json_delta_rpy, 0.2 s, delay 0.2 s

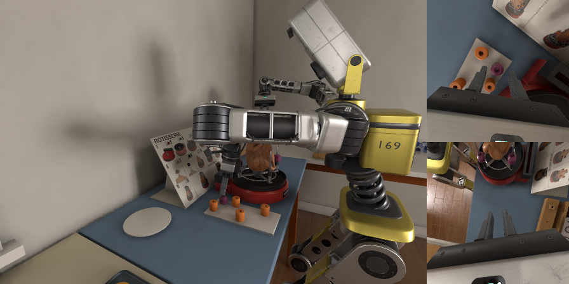R 396 -331 290, -18 46 -87, 93 37 0, 20. L 403 148 76, 19 8 -98, 37 -93 0, 47. Base. Camera 63 768 435, 51 -83 -24, -86 -51 -3

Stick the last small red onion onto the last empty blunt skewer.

{"left": {"position": {"x": 0.0, "y": -0.3, "z": -21.6}, "grip": 0.46}}
